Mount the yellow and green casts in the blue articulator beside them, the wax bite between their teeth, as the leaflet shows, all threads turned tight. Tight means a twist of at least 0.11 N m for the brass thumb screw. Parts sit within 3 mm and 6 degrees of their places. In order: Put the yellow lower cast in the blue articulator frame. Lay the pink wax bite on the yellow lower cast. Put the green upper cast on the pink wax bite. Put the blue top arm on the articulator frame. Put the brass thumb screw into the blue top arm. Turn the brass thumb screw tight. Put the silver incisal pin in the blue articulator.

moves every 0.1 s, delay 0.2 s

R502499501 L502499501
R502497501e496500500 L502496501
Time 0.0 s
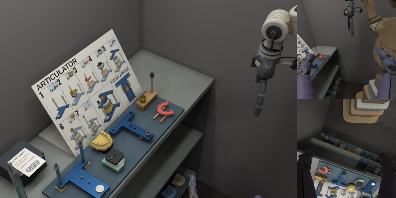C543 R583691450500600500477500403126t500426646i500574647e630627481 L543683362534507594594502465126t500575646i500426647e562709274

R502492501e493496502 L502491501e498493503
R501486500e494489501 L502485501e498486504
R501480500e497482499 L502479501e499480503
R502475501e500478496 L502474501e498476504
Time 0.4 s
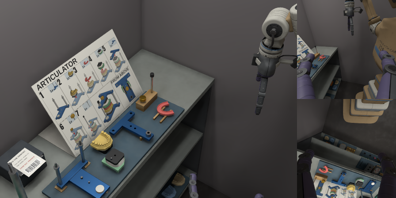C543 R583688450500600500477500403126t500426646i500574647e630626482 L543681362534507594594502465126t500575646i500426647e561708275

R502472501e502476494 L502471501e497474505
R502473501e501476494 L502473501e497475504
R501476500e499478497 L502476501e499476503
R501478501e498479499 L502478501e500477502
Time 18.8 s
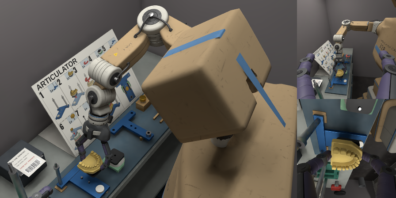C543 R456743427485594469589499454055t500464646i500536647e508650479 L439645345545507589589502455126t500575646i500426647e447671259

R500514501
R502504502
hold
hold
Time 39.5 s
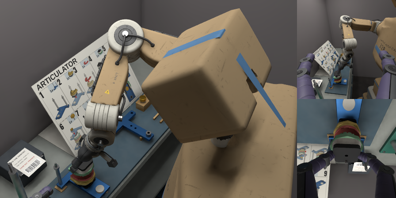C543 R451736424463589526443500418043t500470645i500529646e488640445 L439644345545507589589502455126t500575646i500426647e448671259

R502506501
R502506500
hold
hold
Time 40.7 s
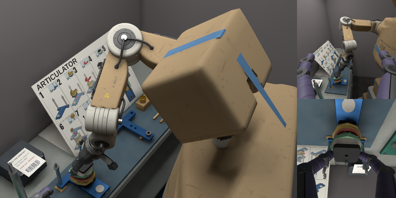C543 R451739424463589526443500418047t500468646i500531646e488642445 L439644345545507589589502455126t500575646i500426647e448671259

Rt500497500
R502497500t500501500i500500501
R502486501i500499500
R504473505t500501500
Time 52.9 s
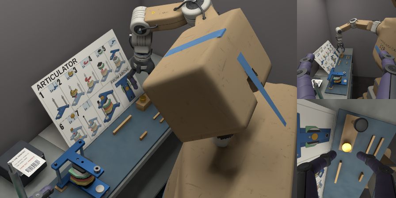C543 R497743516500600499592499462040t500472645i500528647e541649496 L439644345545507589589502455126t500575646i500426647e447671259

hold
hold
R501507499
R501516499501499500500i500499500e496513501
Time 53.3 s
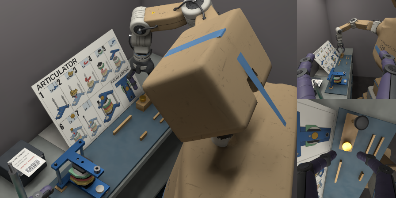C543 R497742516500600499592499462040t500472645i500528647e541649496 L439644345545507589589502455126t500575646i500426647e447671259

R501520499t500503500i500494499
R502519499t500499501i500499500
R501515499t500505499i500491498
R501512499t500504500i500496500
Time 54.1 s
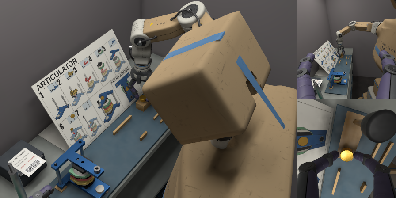C543 R497754516501600500593499462028t500477646i500522646e539656496 L439644345545507589589502455126t500575646i500426647e447672259

Rt500505500i500495500
Rt500507497i500490496
Rt500517493i500475489
Rt500525487i500462479
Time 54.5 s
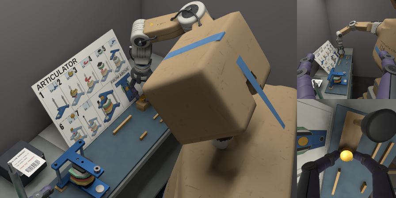C543 R497754516500600500593500462023t500480646i500520647e539656496 L439644345545507589589502455126t500575646i500426647e447672259

Rt500526487i500462478
Rt500526487i500462478
R501497499
R500487498500499501500
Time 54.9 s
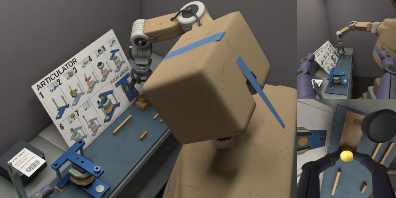C543 R497754516500600500593500462019t500482645i500518646e539656496 L439644345545507589589502455126t500575646i500426647e447672259

R498478494500496501500
R493477481500485500500
R487482468500475499500
R481484459500467500500
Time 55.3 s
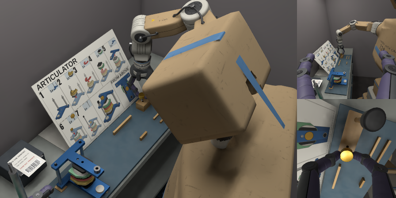C543 R496749514499600500594501467019t500482645i500518646e541653496 L439644345545507589589502455126t500575646i500426647e447672259

R479486456499464500500
R480487456499464500500
R480487456499464500500
R479486454499462500500e472486487
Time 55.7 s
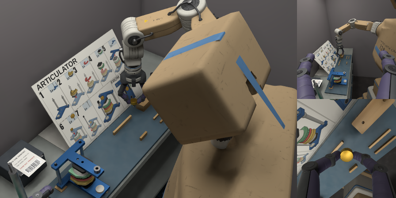C543 R488743498500600500599500514019t500482645i500518646e537649495 L439644345545507589589502455126t500575646i500426647e447672259

R480486455500463500500
R480486456500464500500
R480486456499464500500
R480486455499464500500
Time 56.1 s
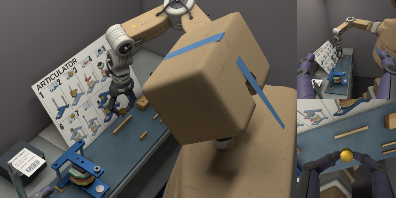C543 R478738479500600500577500563019t500482645i500518646e527644491 L439644345545507589589502455126t500575646i500426647e447672259

R480487456499463500500
R480487456499463500500
R480487456499464500500
R480486455500463500500
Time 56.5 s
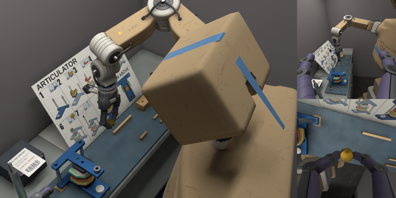C543 R469733461501600499534500594019t500482645i500518646e515639482 L439644345545507589589502455126t500575646i500426647e447672259

R480486455500463501500
R480486456499464501500
R480487457499464500500
R482488460500466500500
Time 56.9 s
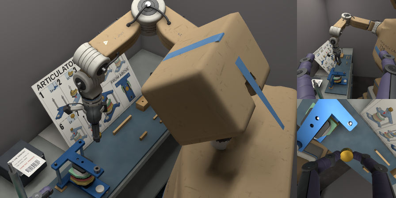C543 R461728444501600500487500599019t500482645i500518646e503635469 L439644345545507589589502455126t500575646i500426647e447672259

R484490464500469501500
R489499475499479501500
R495508487499489500500
R499508497500496500500
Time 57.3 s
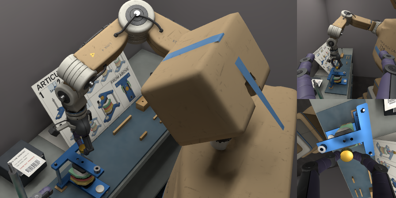C543 R452724426501600500438500579019t500482645i500518646e495631454 L439645344545507589589502455126t500575646i500426647e447672259

R501502500
hold
hold
hold
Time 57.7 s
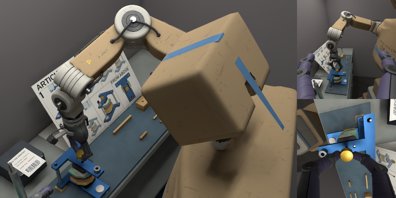C543 R451726424501600500434501575019t500482645i500518646e493633450 L439644345545507589589502455126t500575646i500426647e447672259

hold
R502499502
hold
R503499502
hold
Rt500525488i500461477
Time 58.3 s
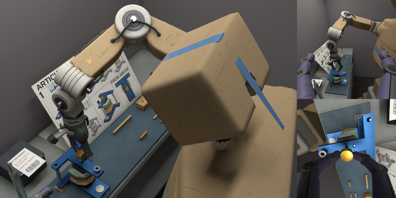C543 R451726424501600500434501575019t500482645i500518646e493633451 L439644345545507589589502455126t500575646i500426647e447672259

hold
R501501500
R501504500499500501500
R502506500
R502506501500500501500
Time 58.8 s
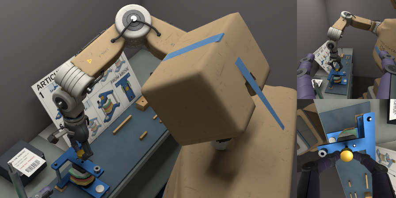C543 R451727424501600500434501575019t500482645i500518646e493633451 L439644345545507589589502455126t500575646i500426647e447672259

R502506501
R502504501
R502502501
R501501501
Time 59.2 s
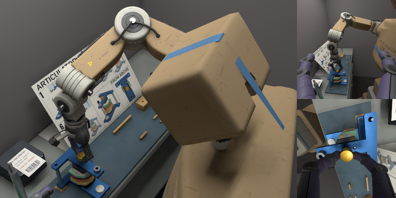C543 R451730424500600500434500575019t500482645i500518646e492635451 L439644345545507589589502455126t500575646i500426647e447672259

hold
hold
hold
R502500501
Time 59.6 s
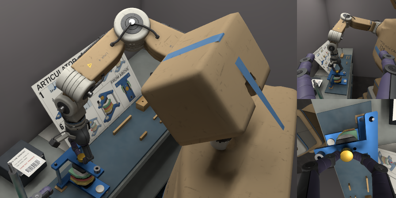C543 R451731424500600500434500575019t500482645i500518646e492635452 L439644345545507589589502455126t500575646i500426647e447672259

R502502501
R502504500
R501504500
hold
hold
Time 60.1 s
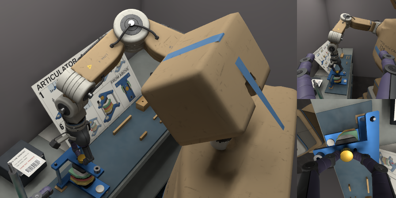C543 R451732424500600500434500575019t500482645i500518646e492636452 L439644345545507589589502455126t500575646i500426647e447672259

hold
R502501501500523500500
R502501501500546500500
R502501501500556500500
R502501501500557500500e498511502
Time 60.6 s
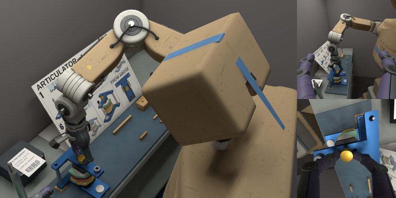C543 R451733424500600500443500582019t500482645i500518646e492637452 L439644345545507589589502455126t500575646i500426647e447672259

R502501501500558500500
R502501501500558500500
R501501501499559500500e499505500
R501501501499557499500e499499497
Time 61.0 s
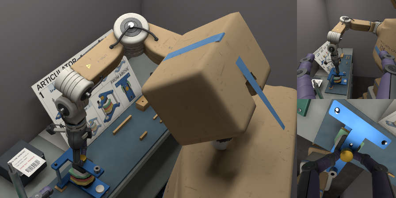C543 R451733424500600500520500598019t500482645i500518646e492641454 L439644345545507589589502455126t500575646i500426647e447672259

R502501501500557499500
R502501501500557500500e499503499
R502501501500557500500
R502501501500558499500e498500495
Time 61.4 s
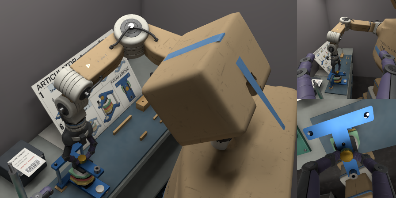C543 R451733424500600499587500550019t500482645i500518646e491643454 L439644345545507589589502455126t500575646i500426647e447672259

R502501501500558499500
R502501501500559499500e499500498
R502501501500558500500
R502501501500558500500e499501498
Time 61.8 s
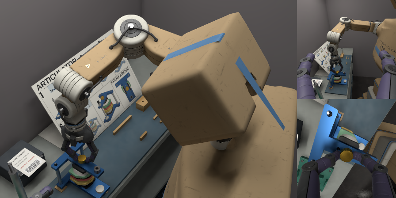C543 R451733424500600500596500470019t500482645i500518646e491643454 L439645345545507589589502455126t500575646i500426647e447672259

R502501501500557499500e499499497
R502501501500558499500e499500498
R502501501500559500500e499501498
R502501501499559500500
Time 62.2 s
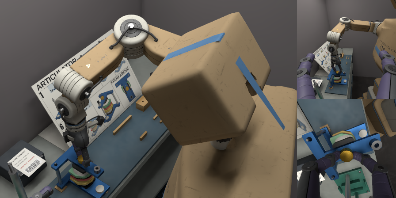C543 R451733424500600500543500410019t500482645i500518646e491642454 L439644345545507589589502455126t500575646i500426647e447672259

R502501500499557500500e499503499
R502501501499558499500e498502496
R502501500500558499500e498501496
R502501500500558500500e499501498
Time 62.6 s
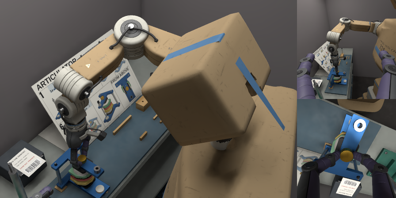C543 R451733424499600500462499408019t500482645i500518646e492643454 L439644345545507589589502455126t500575646i500426647e447672259

R502501500500558500500e499503499
R502501501499559500500
R502501501499559500500e499506500
R502501500500554500500t500519492i500469485
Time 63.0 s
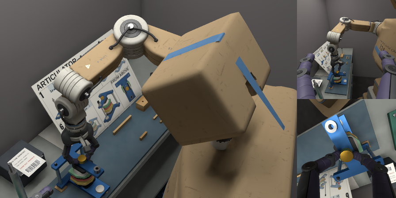C543 R451733424500600500406500465019t500482645i500518646e491643454 L439645345545507589589502455126t500575646i500426647e447672259

R502500500500535500500t500507498i500489496e499501498
Rt500499500i500501500
R502499501500503500500t500497500i500503500
R502498501500501500500t500496500i500503500
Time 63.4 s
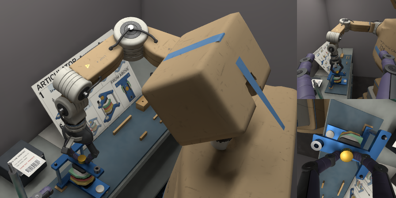C543 R451733424500600500406500534020t500481645i500518646e491644454 L439644345545507589589502455126t500575646i500426647e447672259

hold
hold
Rt500499500i500502500
Rt500499500i500502500
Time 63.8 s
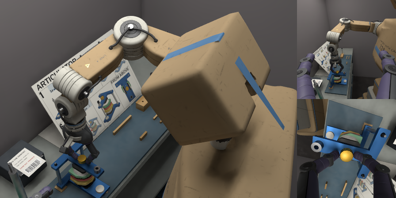C543 R451733424500600500407500537028t500477646i500522646e491644454 L439644345545507589589502455126t500575646i500426647e447672259

R501499500500496500500t500499500
R501498500500477500500t500499500
R501498500500456500500i500501500
R502498500500446501500
R502498501500442501500e500489494
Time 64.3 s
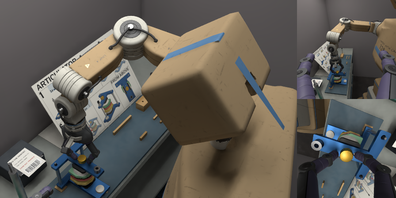C543 R451732424500600500403500524031t500476646i500524646e491643454 L439644345545507589589502455126t500575646i500426647e447672259

R502498501500442500500
R502499500500444500500
R502499500500443500500e500489492
R502499501500442500500
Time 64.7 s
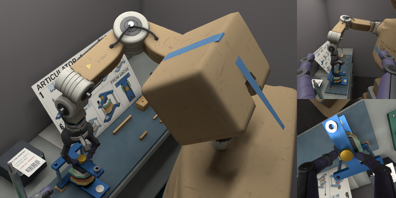C543 R451732424500600500416500446032t500476646i500524646e492639452 L439644345545507589589502455126t500575646i500426647e447672259

R502498501500443500500
R502499501500443501500
R501499500500444501500e500499498
R502499500500444500500
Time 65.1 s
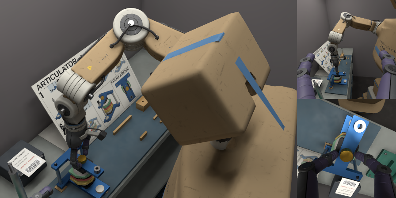C543 R451732424500600500483500401032t500476646i500524646e492634450 L439644345545507589589502455126t500575646i500426647e447672259

R502499501500442500500e499503500
R501498501500442500500
R501499501500442500500e499502499
R502499501500443501500e499503500
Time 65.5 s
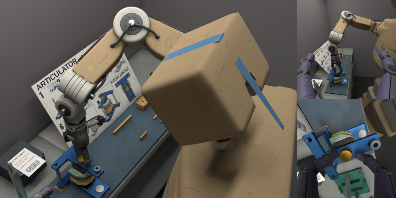C543 R451732424500600500560500420032t500476646i500524646e492633449 L439644345545507589589502455126t500575646i500426647e447672259

R502499501500443501500e499502500
R502498501500443501500e499501499
R501498500500442500500e499502499
R502499500500442500500
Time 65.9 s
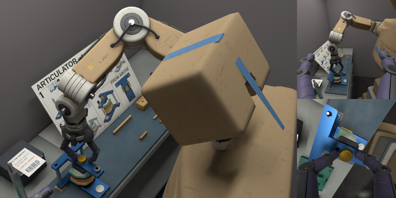C543 R451732424500600500600500491032t500476646i500524646e492633450 L439644345545507589589502455126t500575646i500426647e447672259

R502499501500444501500e499501498
R501499501500443501500e499503500
R501499501500443500500e499503500
R501499501500444500500e498503498
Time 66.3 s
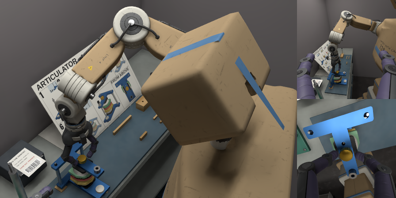C543 R451732424500600500573500568032t500476646i500524646e492632449 L439644345545507589589502455126t500575646i500426647e447672259

R502499500500443501500e499502499
R502499500500442501500
R501498501500443501500t500504499i500493498
R501498501500447500500t500504500i500496500
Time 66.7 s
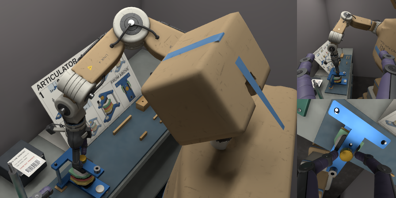C543 R451732424500600500499500600032t500476646i500524646e492633450 L439645345545507589589502455126t500575646i500426647e447672259

R502499501500466500500i500496501
R502499500500486500500t500503501i500498501
R502499501t500498501i500500501
Rt500509497i500486495
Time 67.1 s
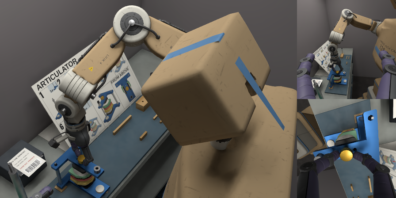C543 R451732424500600500435500576025t500479645i500521646e493630447 L439644345545507589589502455126t500575646i500426647e447672259

Rt500519492i500471487
Rt500527487i500462479
Ri500464479
Rt500526487i500463479
hold
